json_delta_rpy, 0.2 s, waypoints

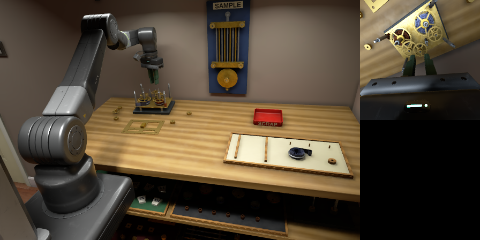R 805 34 138, 0 0 -100, 35 94 0, 20. Base. Camera -379 -474 592, 84 28 -47, 27 -96 -8

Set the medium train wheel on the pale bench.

{"arm": {"position": {"x": -0.3, "y": -0.1, "z": -6.8}, "rotation": {"roll": 0.0, "pitch": -0.1, "yaw": 0.0}}, "base": {"forward": 0.0, "left": 0.1, "turn_left": 0.0}}
